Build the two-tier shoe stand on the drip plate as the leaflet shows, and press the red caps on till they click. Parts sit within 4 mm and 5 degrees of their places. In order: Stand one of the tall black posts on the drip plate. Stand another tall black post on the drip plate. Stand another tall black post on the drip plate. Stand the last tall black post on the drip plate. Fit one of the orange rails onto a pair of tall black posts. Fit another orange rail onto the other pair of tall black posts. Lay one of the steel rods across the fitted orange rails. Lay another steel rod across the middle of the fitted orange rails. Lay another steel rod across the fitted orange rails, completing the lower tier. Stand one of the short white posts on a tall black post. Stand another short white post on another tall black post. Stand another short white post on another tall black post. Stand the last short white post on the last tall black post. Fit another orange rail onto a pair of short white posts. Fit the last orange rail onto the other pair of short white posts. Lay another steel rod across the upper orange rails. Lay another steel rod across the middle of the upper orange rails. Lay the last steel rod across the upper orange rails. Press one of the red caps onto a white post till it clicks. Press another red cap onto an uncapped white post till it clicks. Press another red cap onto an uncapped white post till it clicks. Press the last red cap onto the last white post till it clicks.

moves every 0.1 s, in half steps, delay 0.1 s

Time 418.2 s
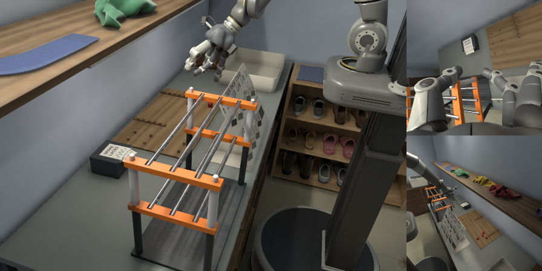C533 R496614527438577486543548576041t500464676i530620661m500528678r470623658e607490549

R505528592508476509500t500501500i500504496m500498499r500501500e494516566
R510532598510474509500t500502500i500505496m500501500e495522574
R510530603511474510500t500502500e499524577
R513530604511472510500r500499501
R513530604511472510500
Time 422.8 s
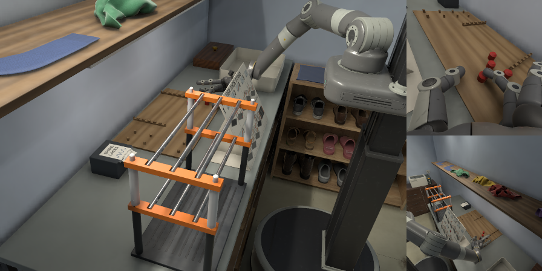C533 R518695628422543454444485582040t500467676i530622659m500531678r470624657e622586629

hold
hold
R509512500
R518500505
R522490510m500498501
R523480512m500497500
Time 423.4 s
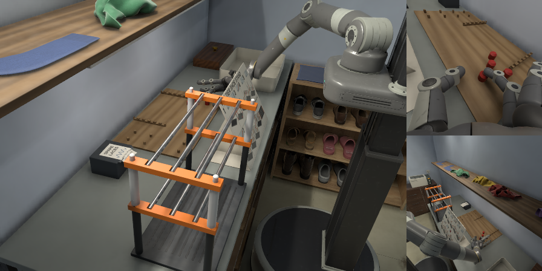C533 R520694629423544454444486582041t500467676i530622659m500532680r470624657e623583630

R520474511m500498499
R518472512
R517474510m500500498
R517474510m500501499
R511484506
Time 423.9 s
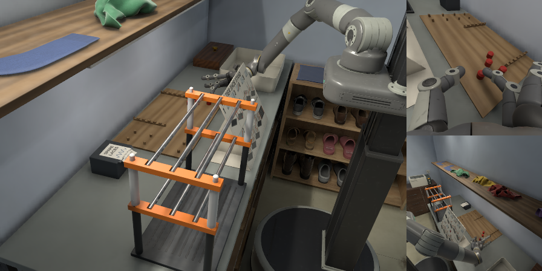C533 R525687632423544454444488582038t500467676i530622659m500529678r470624657e626576630

hold
hold
hold
R499494512
R495488524
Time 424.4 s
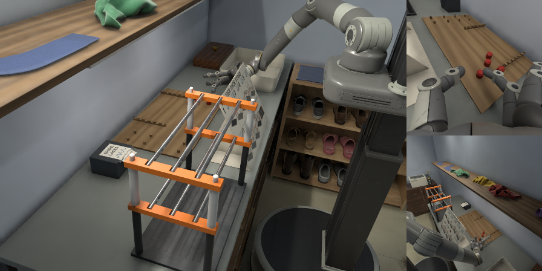C533 R526686633423544453444488582039t500467676i530622659m500530678r470624657e626576630

R491488530
R489492529
R485502515
R486512502
R490514498
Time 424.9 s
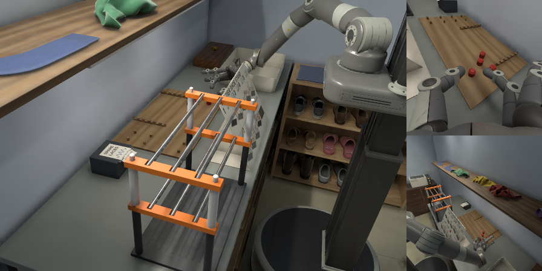C533 R523684639423544453443488581039t500467676i530622659m500530678r470624657e623578630

R495508498
hold
hold
hold
hold
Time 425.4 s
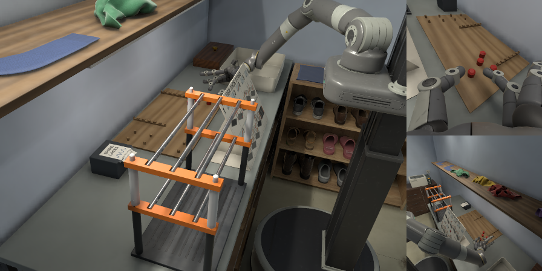C533 R522686638423544453444488582039t500467676i530622659m500530678r470624657e622579630

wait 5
R491518495
R484534489
R481542487
R482540488500500500500
R484534488
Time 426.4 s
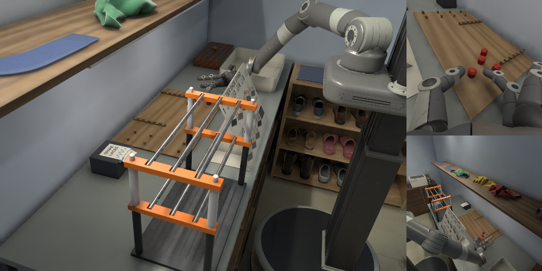C533 R518694636423544453443488581039t500467676i530622659m500530678r470624657e619587629

R484528489
R490516493
hold
R500502500500500500500
hold
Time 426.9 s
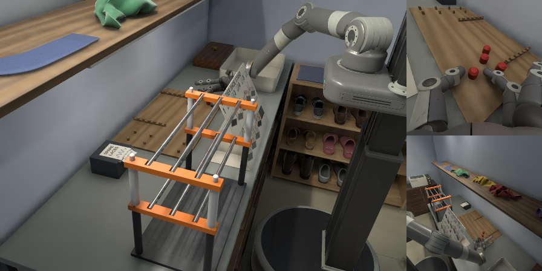C533 R516697634423544453443489581039t500468676i530622659m500530678r470624657e617590628

hold
Rt500504500i500502498m500496500
Rt500511500m500488500
Rt500511500m500488500
Rt500511500i500503497m500489500
Rt500502500i500503497m500496499
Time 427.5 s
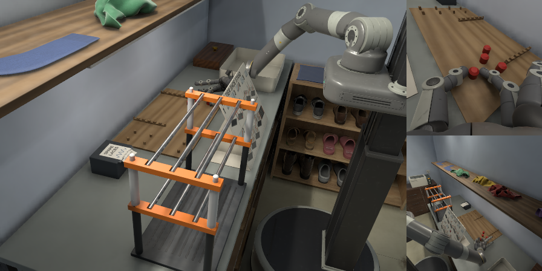C533 R516698634424544453443489581020t500476676i530621660m500520679r470624657e617590628

Rt500505498i500500499m500490496r500497502
R500500500t500508496i500496503m500484493r500493506
Rt500505498i500493505m500491497r500490508
R500498500t500504499i500494505m500494498r500492506
R500488500t500504499i500497502r500494505
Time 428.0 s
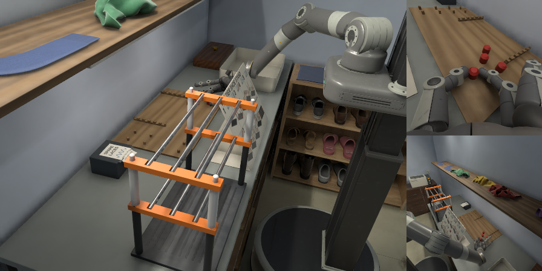C533 R516697635423544453443488582019t500476676i530610669m500519678r470614666e617590628

R501478497t500506498i500499501m500491497r500495504
R499468498t500507497m500490496
R498462501t500504498i500497502m500494498r500498501
R500466500i500499501
R500474500r500501499
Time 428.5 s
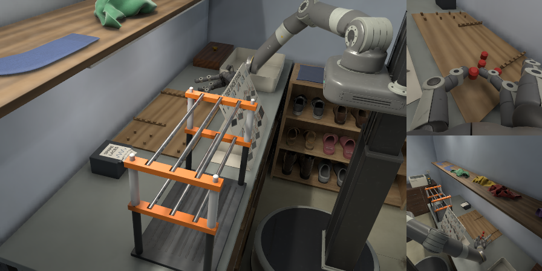C533 R516689635423544453443488582019t500476675i530608670m500519678r470605672e619582629

R500486500
hold
hold
hold
R494490487
R486478473501500497500
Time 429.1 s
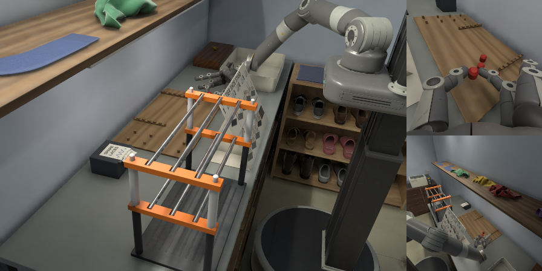C533 R516687634423544453443489581019t500476675i530607671m500519678r470604673e619580629

R475462458503500492500
R466450443504500489500
R460442430503500488500t500505499i500502499
R460440424503500488500t500506498i500501499m500492497
R460438419505498487500t500507498m500490496
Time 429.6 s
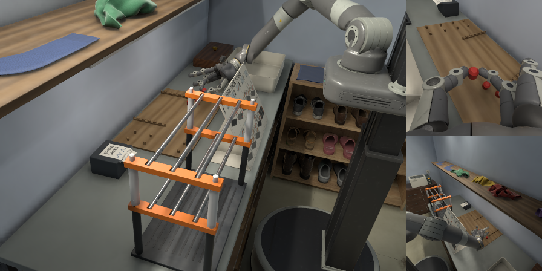C533 R507674618428552455443491581019t500476675i530608670m500519678r470604673e614560626

R461438417505498487500t500509497m500488495r500504497
R460440415503500488500t500510497i500497502m500487495
R462444414504500489500t500511496i500495503m500486494
R464444413506500489500m500486495r500505497
R466446412506502489500i500498501m500485494
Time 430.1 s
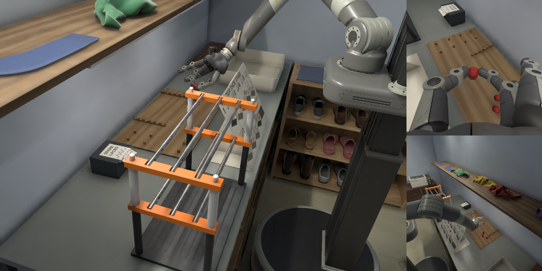C533 R496658594434562457442494581018t500477675i530604672m500518677r470603674e604539615

R465448411504502489500i500498501
R466450408505502491500
R468450407505502491500
R472450405505502491500i500498501
R472452405506504493500
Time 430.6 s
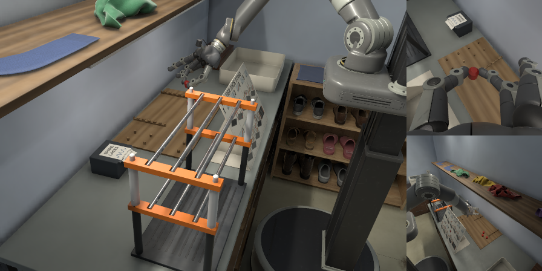C533 R488644569439570462444496582018t500477675i530602673m500518677r470608671e595522598

R472454405506504493500
R472456405504504494500i500498501m500485495
R471454404505504496500
R473456405505504496500
R475456404504504498500
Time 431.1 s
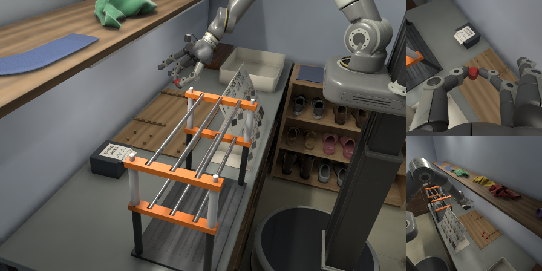C533 R480632543442575468447495585018t500477675i530600674m500518677r470608671e588509576

R474458402504506498500
R474462402504506498500
R474462400504506500500
R475466399503506503500
R479472398502506505500
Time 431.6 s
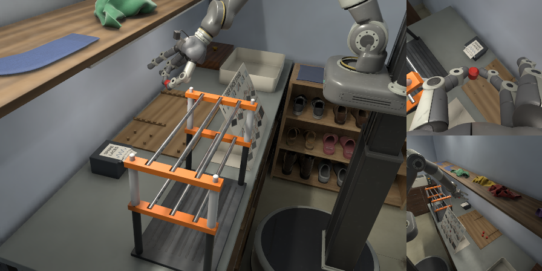C533 R473622516440576473452492587018t500477675i530600675m500518678r470608671e585502550

R485478397503506507500t500509497i500498500m500487495
R486478395504506509500t500508498m500489496e494498437
R486476393505504511500t500507498i500498501m500491497e495498428
R482472394502504510500t500506499i500496502m500493498e497502429
R480468400501506508500t500505498m500494498e499504428
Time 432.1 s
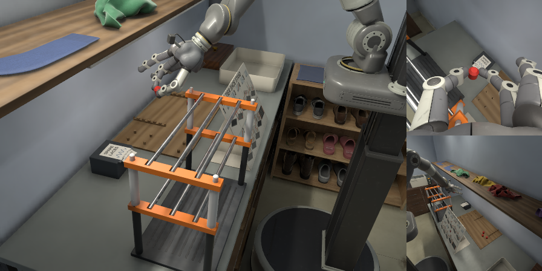C533 R468615487433571479457486589018t500477675i530597675m500519678r470608671e583501532

R477464403500506509500t500505499i500499500e501506432
R478462400500506509500t500506498m500492497e497510443
R478462400498506510500t500505498i500501499m500492497e492514451
R479462402496506511500m500493498
R481464401496506511500i500501500m500494498r500501499
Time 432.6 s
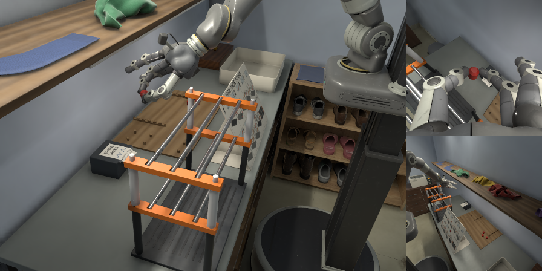C533 R462605460426565482463484592019t500477675i530595676m500519678r470608671e582504516

R485464397495506513500e495520443
R494472396495504513500m500492498e498522440
R499478393493504514500t500506498i500499500m500490497
R504488395491506515500t500507498m500489496
R511496395491506515500t500508497i500499500m500487495
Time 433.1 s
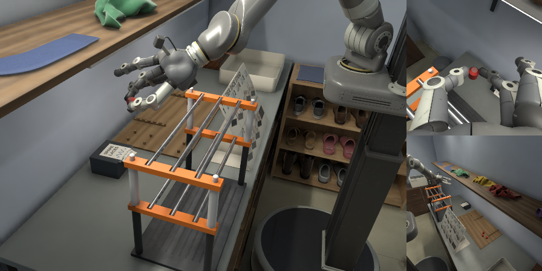C533 R460599431419555482470486594019t500477675i530596676m500519678r470604673e580511501

R518508396491504515500t500509497m500485494r500504497
R519520404491504515500t500511496m500484494
R517532425492504512500i500499501
R513538446495502509500r500505497
R508538468496500506500t500509497m500487495
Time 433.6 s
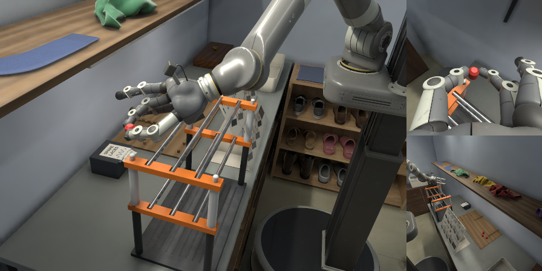C533 R465605408412545482475489596018t500477675i530595676m500518678r470603673e579522485

R504532485t500506499i500499500m500492498
R501522497499500503500t500504499i500500499m500494498
R500512500i500502499r500502499
Ri500503499
hold
